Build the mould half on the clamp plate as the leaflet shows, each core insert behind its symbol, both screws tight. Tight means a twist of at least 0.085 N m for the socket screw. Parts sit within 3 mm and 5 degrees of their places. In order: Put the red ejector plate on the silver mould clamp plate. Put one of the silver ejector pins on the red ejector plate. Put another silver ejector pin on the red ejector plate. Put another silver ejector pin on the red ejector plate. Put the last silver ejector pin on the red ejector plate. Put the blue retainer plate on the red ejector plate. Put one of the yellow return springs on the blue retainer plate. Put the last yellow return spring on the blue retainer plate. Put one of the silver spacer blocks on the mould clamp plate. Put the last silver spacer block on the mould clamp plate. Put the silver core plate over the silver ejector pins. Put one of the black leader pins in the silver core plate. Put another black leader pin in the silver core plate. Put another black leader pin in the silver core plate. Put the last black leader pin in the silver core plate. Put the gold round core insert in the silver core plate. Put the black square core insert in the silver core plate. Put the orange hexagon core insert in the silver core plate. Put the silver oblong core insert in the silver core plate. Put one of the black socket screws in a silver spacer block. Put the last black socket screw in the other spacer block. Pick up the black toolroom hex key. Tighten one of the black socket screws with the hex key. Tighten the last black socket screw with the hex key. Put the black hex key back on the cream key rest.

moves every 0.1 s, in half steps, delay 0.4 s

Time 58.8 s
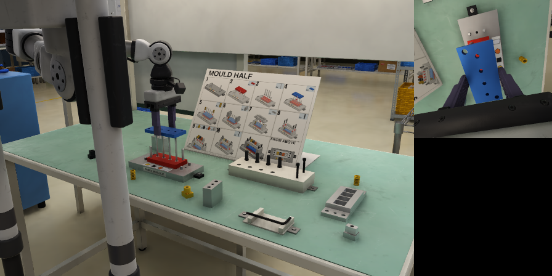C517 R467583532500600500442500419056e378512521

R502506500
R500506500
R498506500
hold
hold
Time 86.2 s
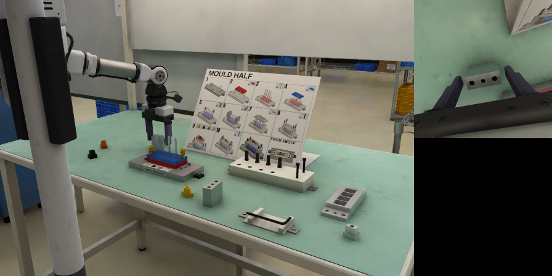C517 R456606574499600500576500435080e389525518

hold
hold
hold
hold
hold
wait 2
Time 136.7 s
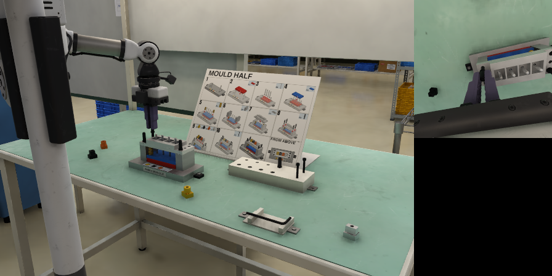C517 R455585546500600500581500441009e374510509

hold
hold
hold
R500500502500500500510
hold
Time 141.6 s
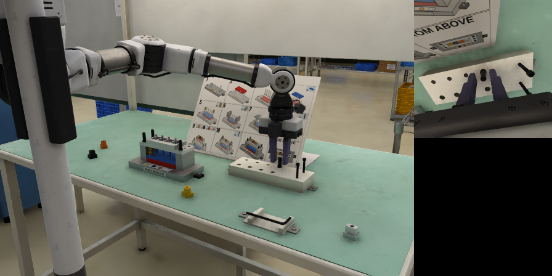C517 R549601510500600500581500441026e461523513

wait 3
R500482500
R500462500
R500440500
R496430500
R478424505
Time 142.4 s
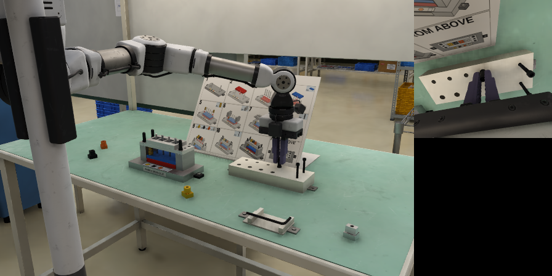C517 R549601510499600500581501442009e461523512

R454428510500500500500
R423440518
R397456523
R379472528
R375480529
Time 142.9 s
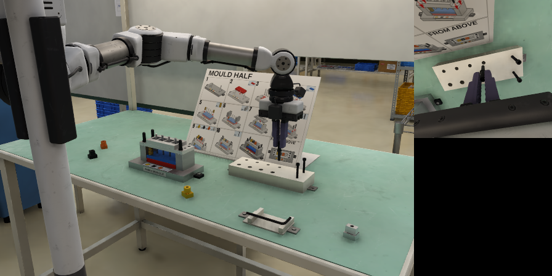C517 R546585511499600501581501442009e455513514

R375488529
R375494527e376492506
R375500527e374496499
R379504526500500500500e379496490
R393508524e395498485
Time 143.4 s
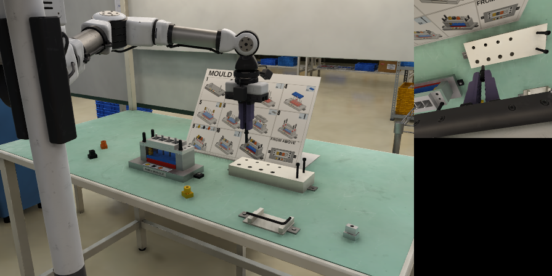C517 R523577516500600501581501442009e433507520

R413514521
R441518513
R464520508
R484514505
R494506502
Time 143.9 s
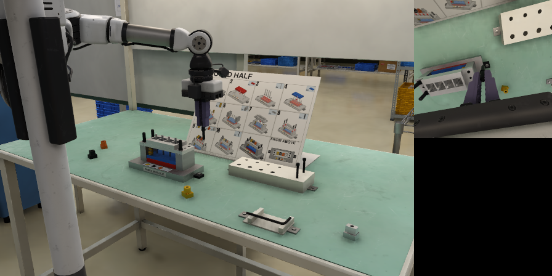C517 R491577523500600500581500442009e399505518

hold
hold
hold
R502506500
R502510502
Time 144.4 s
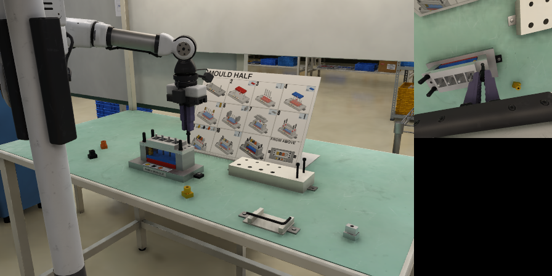C517 R484580525500600500581500442009e395506517

R500510502
R500508500
R500506500
R500508500
R500510500
R500514500
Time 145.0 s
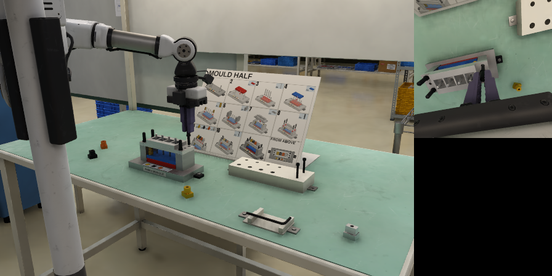C517 R484581525500600500581500442009e395507518

R500512500
R500512500
R500518500
R500526500
R500524500
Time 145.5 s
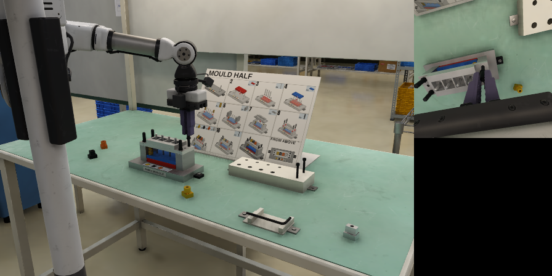C517 R484584525500600500581500442009e396508518

R500514500
R500506500
hold
hold
R500502500500500500510
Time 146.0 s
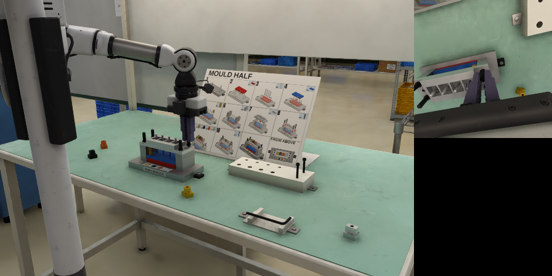C517 R484589525500600500581500442009e396511519

hold
hold
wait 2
R500498500
hold
hold
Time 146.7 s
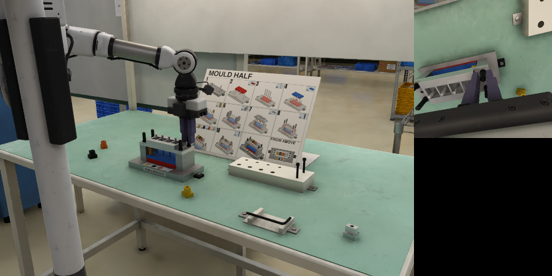C517 R484589525500600500581500442019e396511519

hold
R500480500
R500460496500500500521
R501442478500506500500
R500446454500514500500
R500470414500522500500
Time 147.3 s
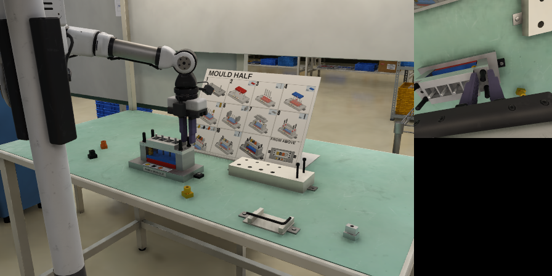C517 R484588525500600500581500442019e396511518

R500506382500528500500
R501538368500530500500
R501556372500530502500e535526516
R500570388498528500500e541538518
R501574408498524500500
